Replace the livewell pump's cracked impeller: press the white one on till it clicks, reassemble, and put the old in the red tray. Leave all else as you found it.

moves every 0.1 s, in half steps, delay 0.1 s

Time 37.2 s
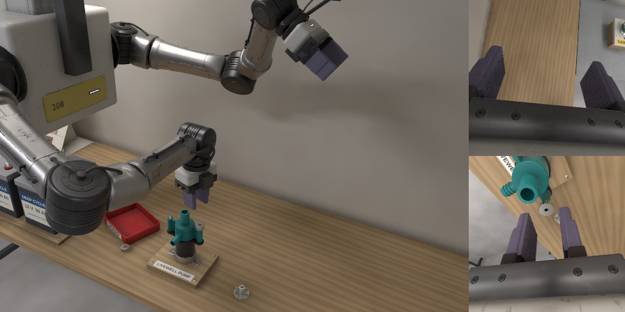C529 R483653454500600500578500563030e436604387 L556558447573557463455500411094e509586524

R511524483500608500500e487528502
R508530488500604500500e486534503
R504538493500588500500
R503544497500556500500
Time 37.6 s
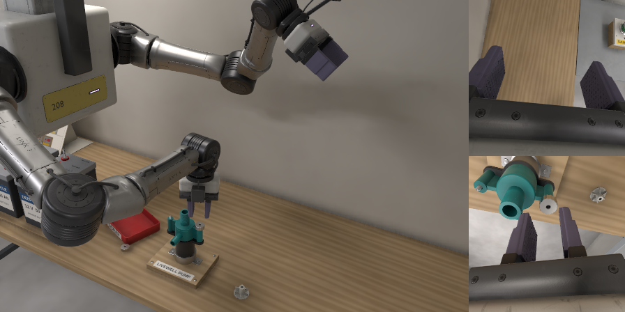C529 R485659450500600500599500489030e433610387 L556558447573557463455500411094e509586524

R501544499499526499500
R500536500499508499500
R500524500
R500512500
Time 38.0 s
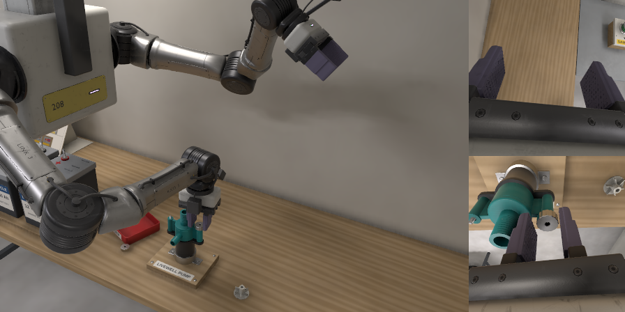C529 R485668450500600500595500470030e431617389 L556558447573557463455500411094e509586524

hold
hold
R500500500500500500470
hold
hold
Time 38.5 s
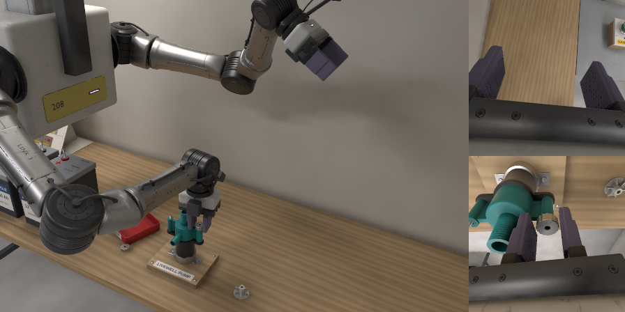C529 R485669450500600500595500470030e431617389 L556558447573557463455500411094e509586524

hold
R500500500500496500500
R500500500500462500500
R499500499500420500500e510474493
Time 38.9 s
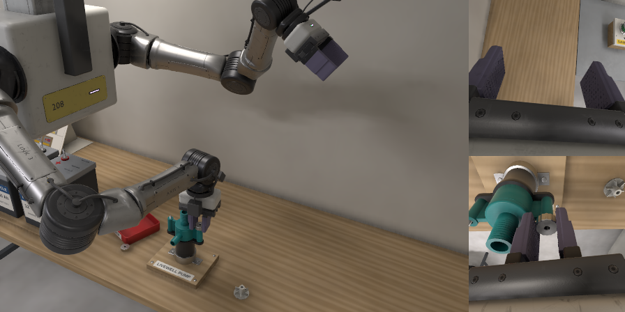C529 R485669450500600500597500475023e431617389 L556558447573557463455500411094e509586524

R500500497500396500500
R500500497500392500500
R501500499500390500500e513472495
R501500499500390500500
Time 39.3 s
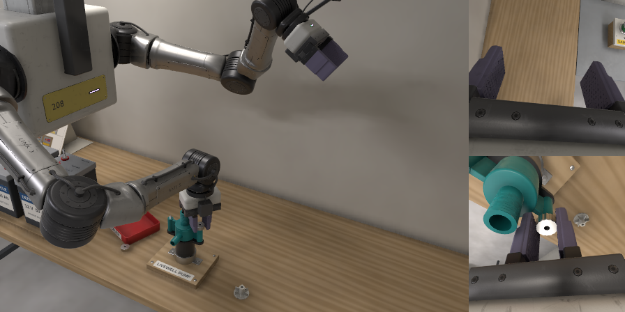C529 R485669450500600500587500550023e433612388 L556558447573557463455500411094e509586524

R501500499500390500500e511468494
R500500497500390500500
R501500499500390500500
R501500499499390499500
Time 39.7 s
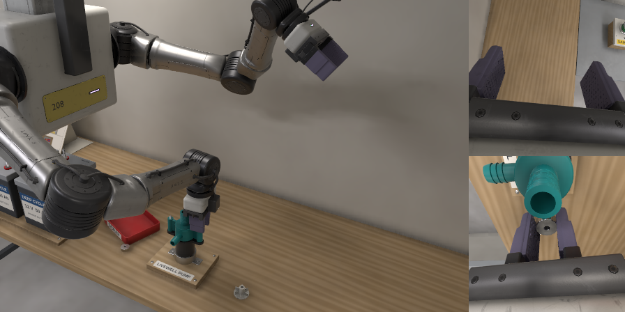C529 R485669450500600500521500598023e436606387 L556558447573557463455500411094e509586524

R501500499499390499500e511472500
R501500499500390500500
R501500499500390500500
R501500499500392500500
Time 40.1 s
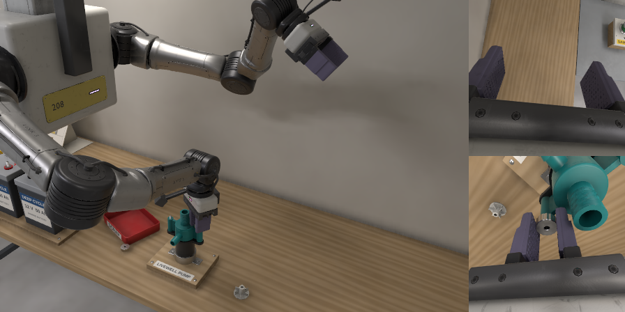C529 R485669450500600500442500581023e438601387 L556558447573557463455500411094e509586524

R500500500500390500500e509476502
R500500500500390500500
R500500500500390500500
R501500499500390500500e507478501
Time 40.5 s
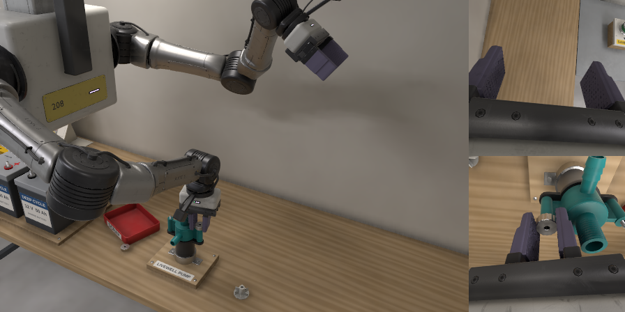C529 R485669450500600500401500512023e440596387 L556558447573557463455500411094e509586524

R501500499500390500500
R500500500500390500500
R500500500500390500500e506482503
R500500500500390500500
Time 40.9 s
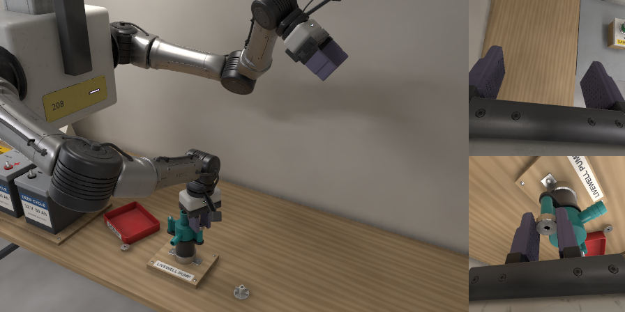C529 R485669450500600500418500442023e441592388 L556558447573557463455500411094e509586524

R500500500501390499500
R500500500501390499500e504482501
R499500499500390500500
R499500499500390500500
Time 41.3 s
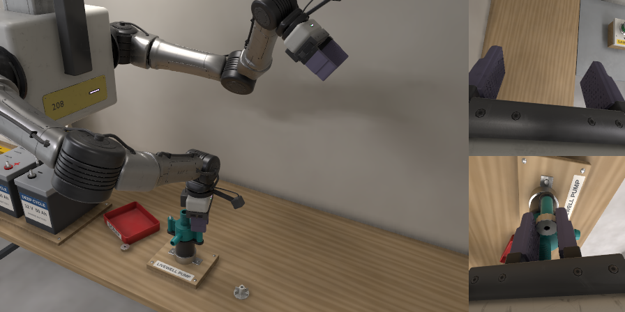C529 R485669450500600500488500401023e442589389 L556558447573557463455500411094e509586524

R499500499500390500500
R499500499500392500500e506484505
R499500499500428500500
R499500499500472500500
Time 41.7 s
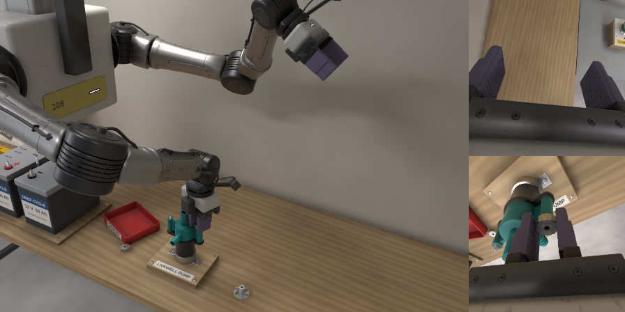C529 R485669450500600500565500424023e443586390 L556558447573557463455500411094e509586524

hold
hold
R500500497500500500510
R500500497500500500505
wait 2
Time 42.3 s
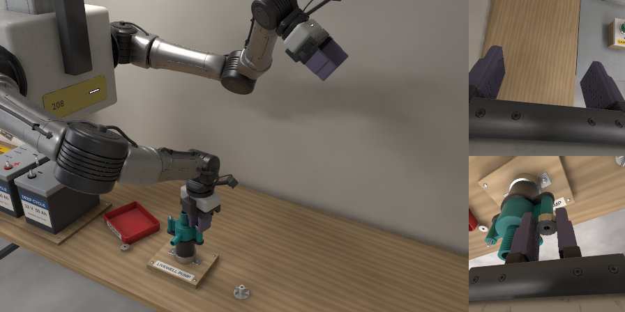C529 R485669450500600500575500433023e444585390 L556558447573557463455500411094e509586524

hold
hold
R500500503500512500500
R500500503500536500500
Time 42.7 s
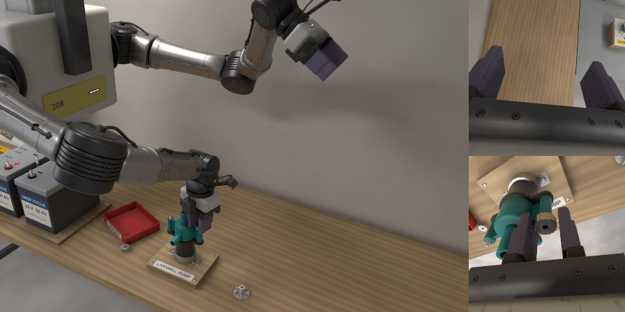C529 R485669449500600500574500433028e443585390 L556558447573557463455500411094e509586524

R500500500500562500500
R500500500500588500500
R500500500500604500500e497510497
R500500500500608500500
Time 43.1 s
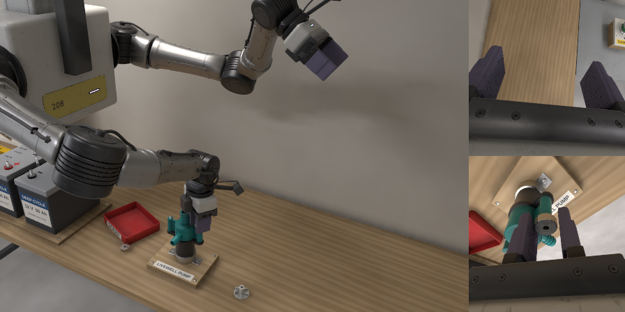C529 R485669450500600500538500408028e443587389 L556558447573557463455500411094e509586524

R500500500500610500500
R500500500500610500500e496514499
R500500500500610500500
R500500500500610500500
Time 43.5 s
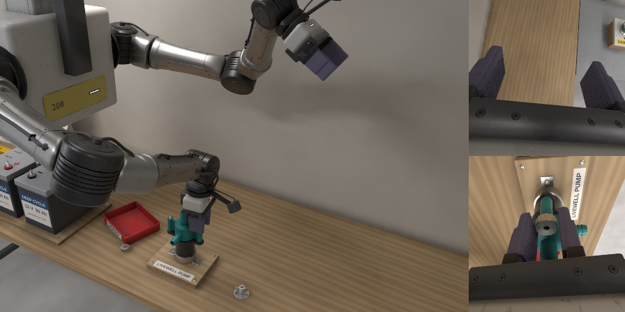C529 R485669450500600500467500406028e442590388 L556558447573557463455500411094e509586524

R500502500500610500500e497516500
R500500500500610500500
R500500500500610500500
R500500500500610500500e494516497
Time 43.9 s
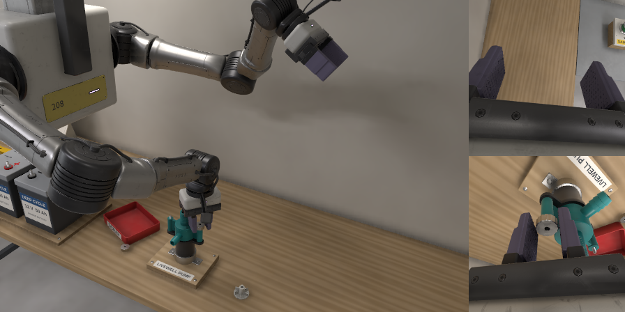C529 R485669450500600500404500471028e440593388 L556558447573557463455500411094e509586524

R500500500500610500500
R500500500500610500500
R499502499501610501500e493518499
R500500500500608500500
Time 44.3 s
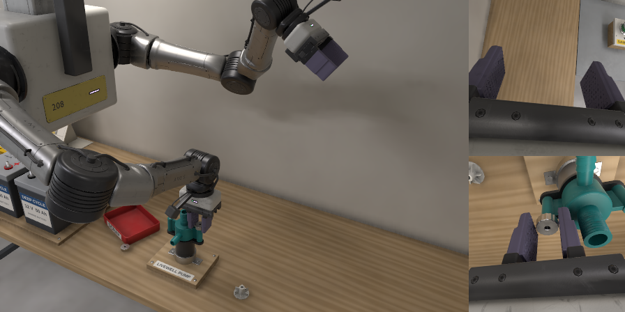C529 R485669450500600500415500552028e439598387 L556558447573557463455500411094e509586524

R500500500500608500500
R499500501500610500500
R500500500500610500500e493522502
R500500500500610500500
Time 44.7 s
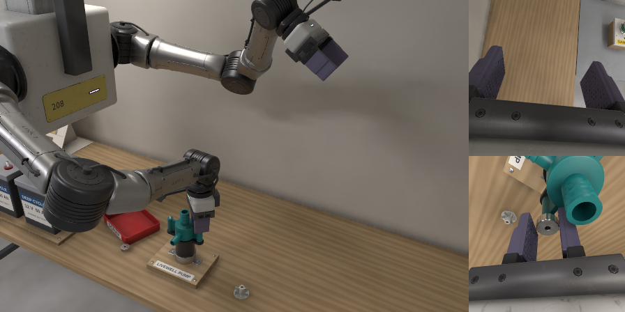C529 R485669450500600500481500598028e437603387 L556558447573557463455500411094e509586524

R500500500500610500500
R500500500500610500500e490520499
R500502500500610500500
R501500499500610500500
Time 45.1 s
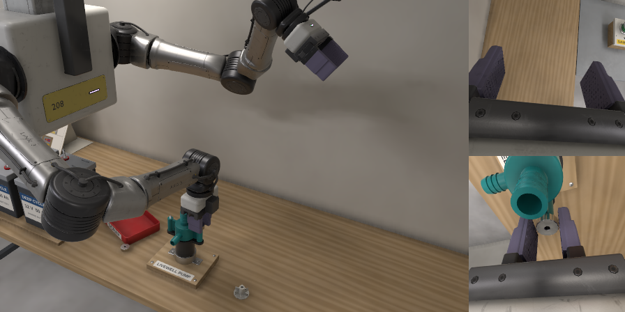C529 R485669450500600500560500580028e435608387 L556558447573557463455500411094e509586524

R500500500500602500500
R500500500500584500500e492518503
R500500500500560500500
R500500500500530500500
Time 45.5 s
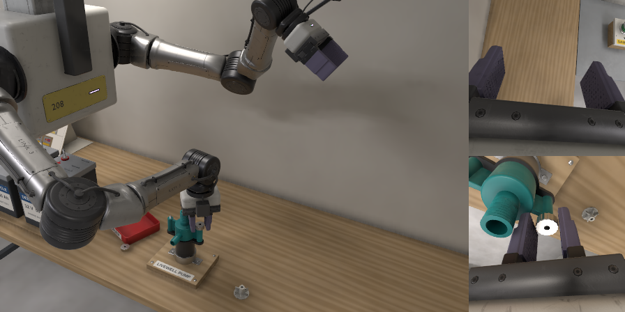C529 R485669450500600500598500518028e433613388 L556558447573557463455500411094e509586524

hold
hold
hold
R500500500500498500472
hold
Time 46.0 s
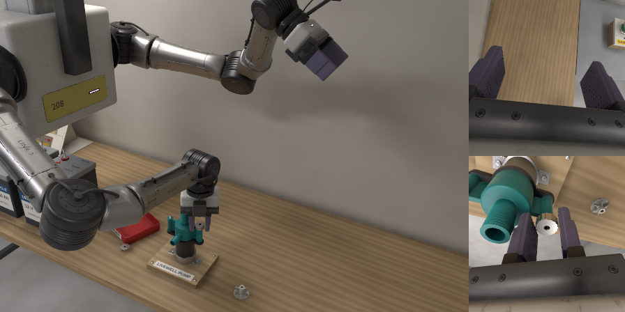C529 R485669450500600500600500504028e432614388 L556558447573557463455500411094e509586524

hold
hold
hold
hold
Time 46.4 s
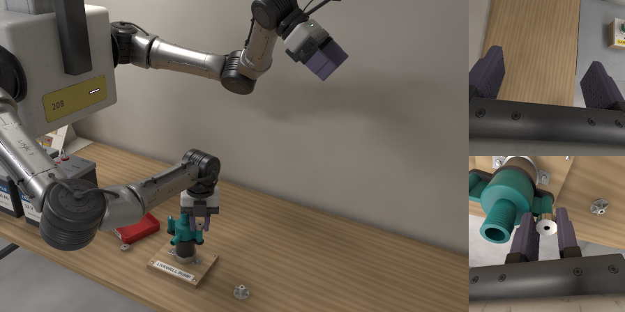C529 R485669450500600500600500505024e432614388 L556558447573557463455500411094e509586524

R500500500500490500500
R500500500500466500500
R500500500500438500500
R500500500500412500500e511474494
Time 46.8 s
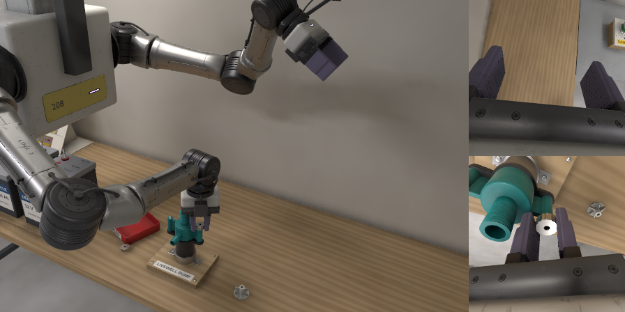C529 R485669450500600500599500517023e432613388 L556558447573557463455500411094e509586524

R500500500500398500500
R500500500500392500500
R500500500500390500500e511470497
R499500499500390500500
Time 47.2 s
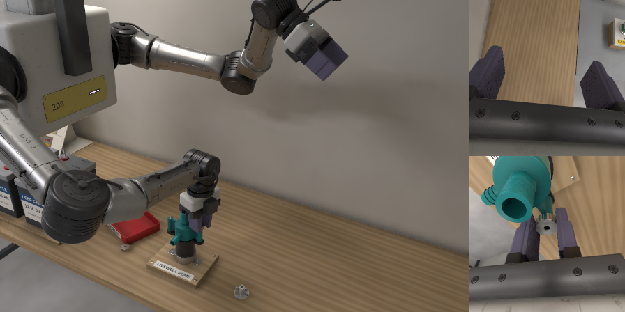C529 R485669450500600500562500578023e435608387 L556558447573557463455500411094e509586524

R499500499500390500500
R499500499500390500500
R499500499500390500500e508474500
R499500499500390500500
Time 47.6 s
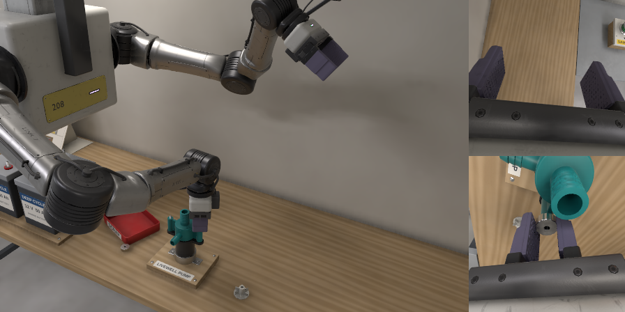C529 R485669450500600500483500599023e437603387 L556558447573557463455500411094e509586524

R499500499500390500500
R501500499500390500500e508476500
R501500499500390500500
R500500500500390500500
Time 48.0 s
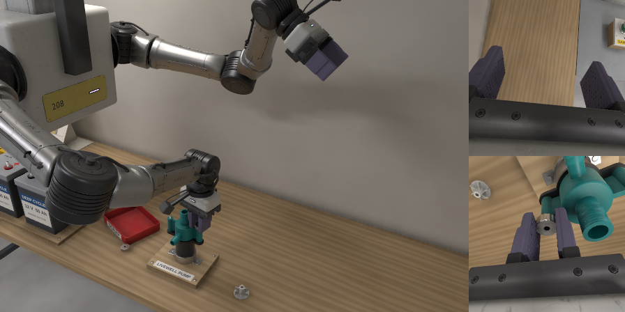C529 R485669450500600500416500554022e439597387 L556558447573557463455500411094e509586524

R500500500501390499500e506478500
R500500500501390499500
R499500499500392500500
R500500500500390500500
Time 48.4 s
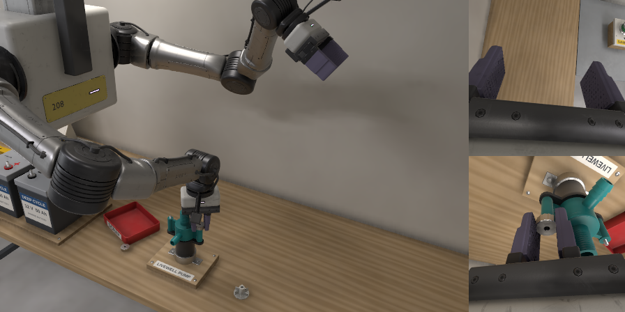C529 R485669450500600500404500474022e441593388 L556558447573557463455500411094e509586524

R500500500500390500500e506482503
R500500500500390500500
R499500499500390500500
R499500499500390500500e504482501
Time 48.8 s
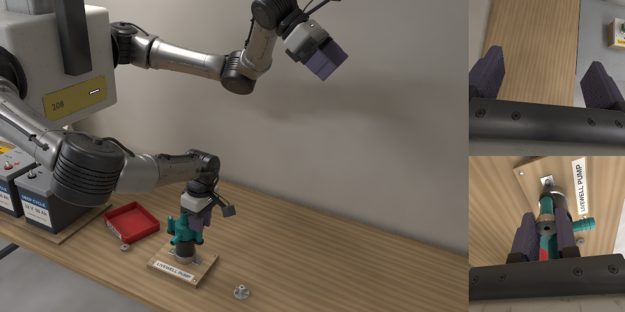C529 R485669450500600500455500411022e442590389 L556558447573557463455500411094e509586524

R499500499500390500500
R500500500500390500500
R500500500500398500500
R499500499500416500500e503488503
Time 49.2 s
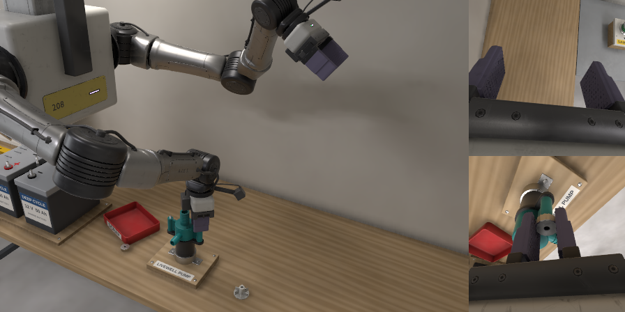C529 R485669450500600500536500407022e443587389 L556558447573557463455500411094e509586524

R499500499500440500500
R499500499500470500500
hold
hold
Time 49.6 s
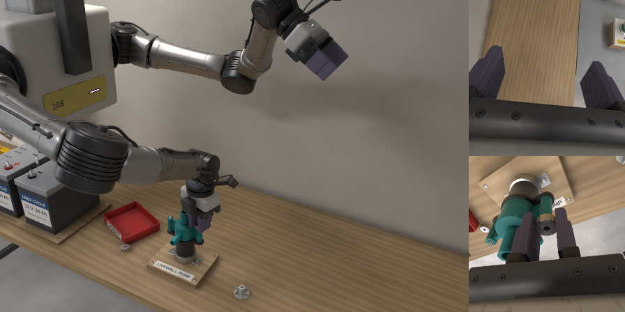C529 R485669450500600500574500433022e444585390 L556558447573557463455500411094e509586524

R499500499500500500510
R499500499500500500506
hold
hold
R500500500500504500500
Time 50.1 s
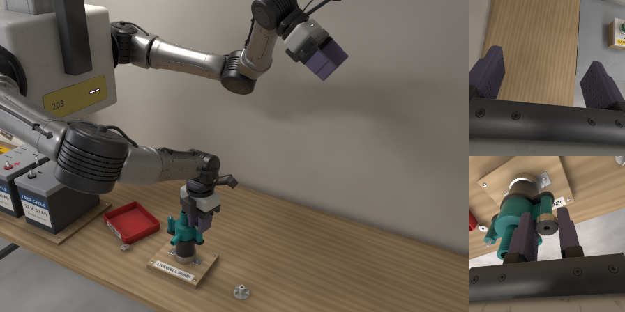C529 R485669450500600500574500433031e444585390 L556558447573557463455500411094e509586524

R501500501500522500500
R501500501500548500500
R500500500500576500500e499506499
R499500499500598500500
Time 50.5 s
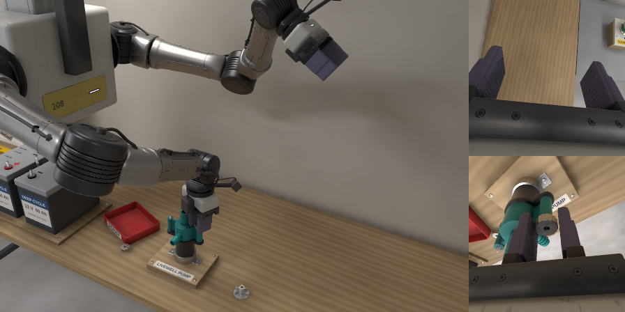C529 R485669450500600500555500416028e443586390 L556558447573557463455500411094e509586524

R500500500500608500500
R500500500500610500500e494512495
R501500499500610500500
R500500500500610500500
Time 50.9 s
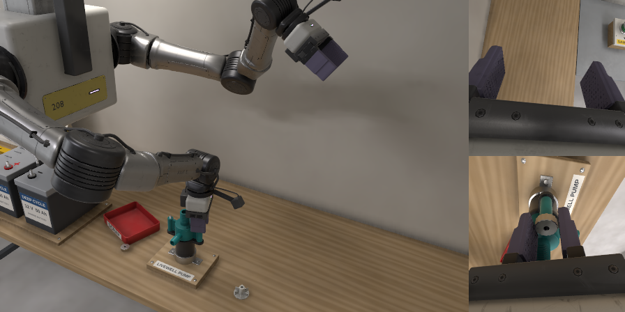C529 R485668450500600500477500403028e442589389 L556558447573557463455500411094e509586524

R500502500500610500500e496514499
R500500500500610500500
R500500500500610500500
R500500500500610500500e496518499
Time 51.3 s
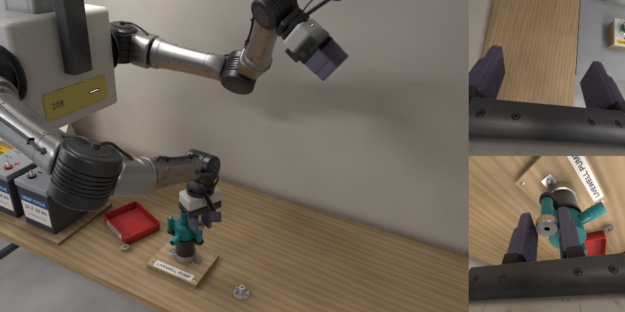C529 R485669450500600500412500452028e441592388 L556558447573557463455500411094e509586524

R500500500500610500500
R500500500500610500500
R500500500500610500500e496512499
R500500500500610500500
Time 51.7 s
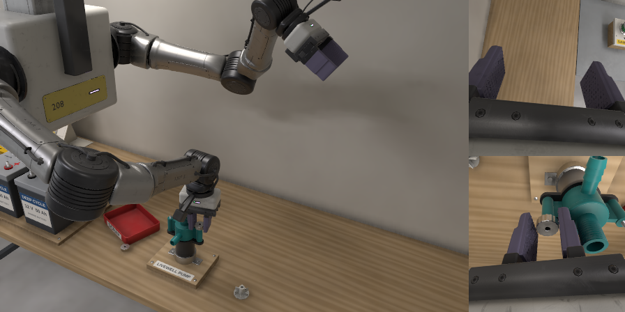C529 R485669450500600500406500533028e439596387 L556558447573557463455500411094e509586524

R500500500500610500500
R500502500500610500500
R499500501500608500500
R500500500500608500500e493516499
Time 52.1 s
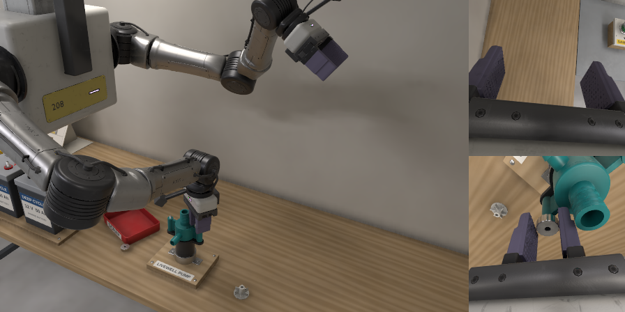C529 R485669450500600500461500592028e438600387 L556558447573557463455500411094e509586524

R500500500501610501500
R501500499500610500500
R500500500500610500500
R499500501500610500500e492522503
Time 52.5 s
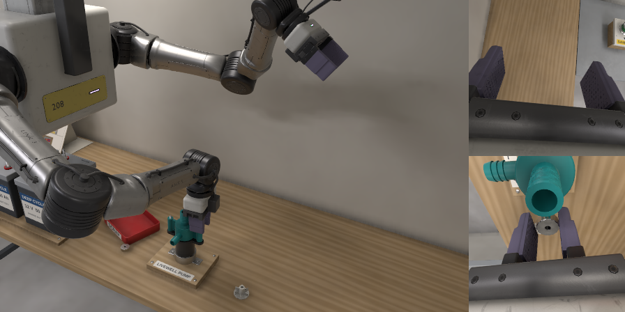C529 R485669449500600500532500595028e436605387 L556558447573557463455500411094e509586524

R500500500500610500500
R500500500500608500500
R500502500500594500500e492522503
R500502500500574500500
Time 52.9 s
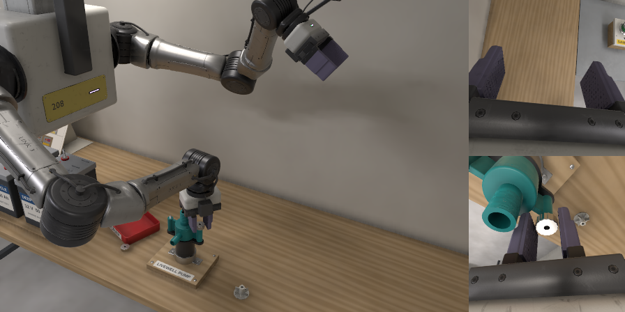C529 R485669450500600500595500532028e433611387 L556558447573557463455500411094e509586524

R501498499500544500500
R500500500500516500500
hold
hold
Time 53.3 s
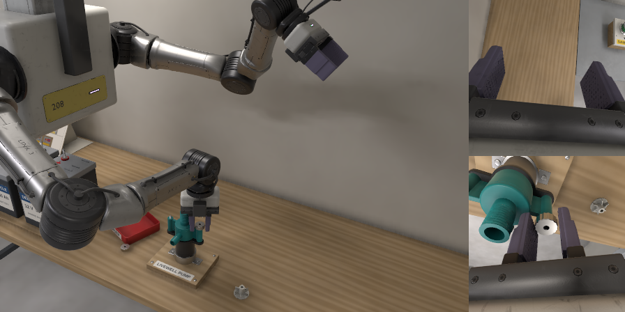C529 R485669450500600500600500504028e432613388 L556558447573557463455500411094e509586524

R500500500500498500472
hold
hold
hold
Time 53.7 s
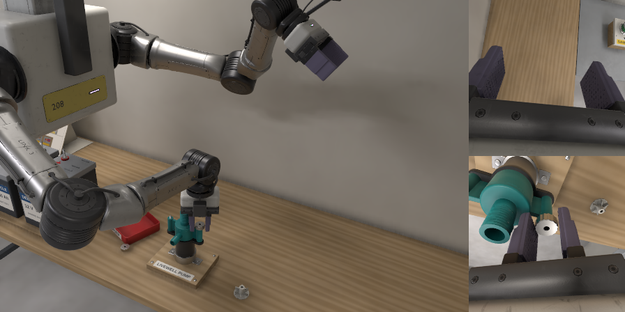C529 R485669450500600500600500505028e432613388 L556558447573557463455500411094e509586524

hold
hold
hold
R500500500500480500500
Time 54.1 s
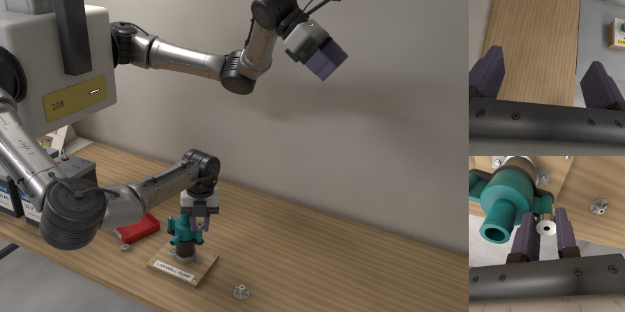C529 R485669450500600500600500505022e432613388 L556558447573557463455500411094e509586524

R500500500500452500500
R500500500500424500500e510476495
R500500500500402500500
R500500500500392500500
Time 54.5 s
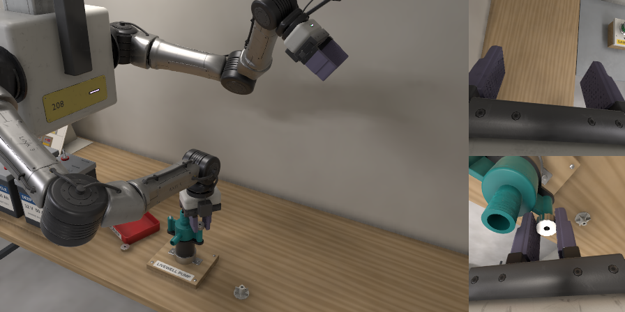C529 R485669450500600500588500547022e434611387 L556558447573557463455500411094e509586524

R500500500500390500500
R499500499500390500500e511470497
R499500499500390500500
R499500499500390500500
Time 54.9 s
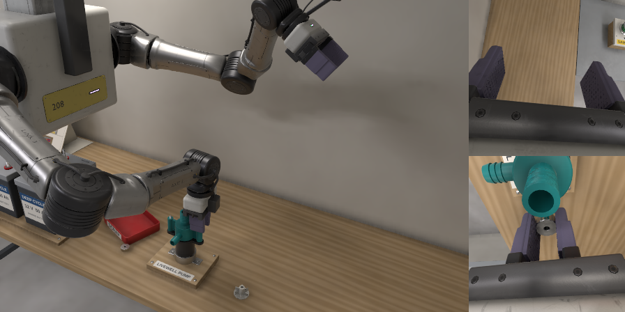C529 R485669450500600500525500597022e436605387 L556558447573557463455500411094e509586524

R499500499500390500500
R499500499500392500500e508474500
R499500499500390500500
R499500499500390500500
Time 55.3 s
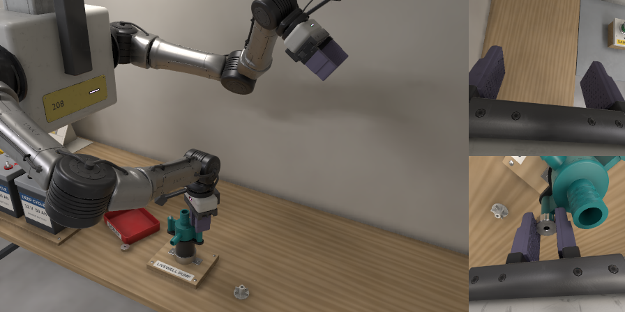C529 R485669450500600500445500584022e438600387 L556558447573557463455500411094e509586524

R499500499500390500500
R500500497500390500500e509478502
R500500497500390500500
R500500497500390500500
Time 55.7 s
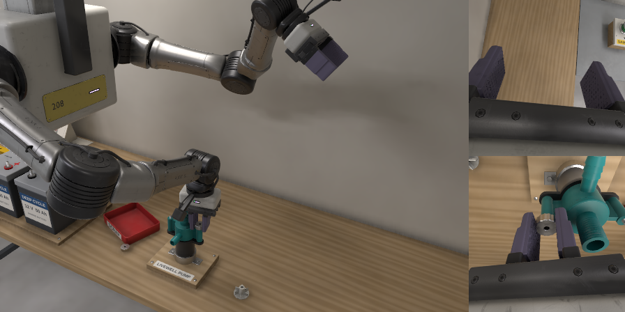C529 R485669450500600500401500515022e440596387 L556558447573557463455500411094e509586524

R500500497500390500500e506478500
R500500497500390500500
R500500497500390500500
R500500497500390500500
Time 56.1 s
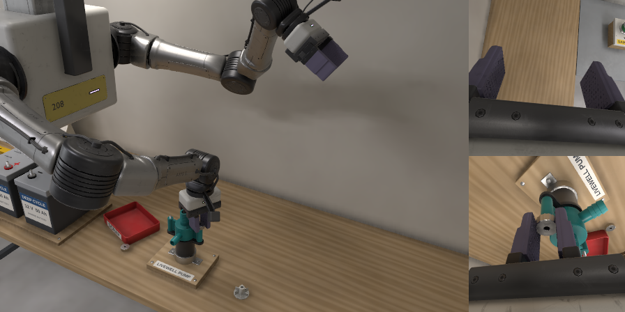C529 R485669450500600500423500436022e441591388 L556558447573557463455500411094e509586524

R501500499500390500500e506480503
R501500499500390500500
R501500499500390500500
R501500499500390500500
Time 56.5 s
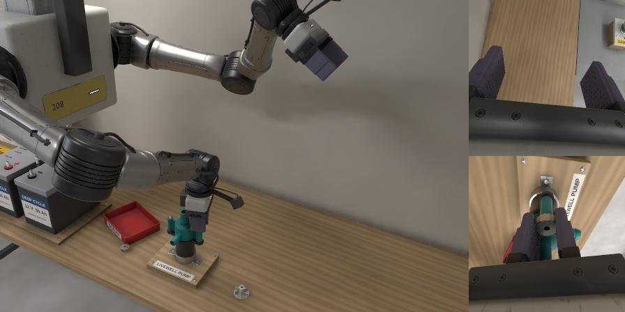C529 R485669450500600500495500400022e443588389 L556558447573557463455500411094e509586524

R501500499500392500500e504486504
R501500499500406500500
R501500499500426500500
R501500499500456500500
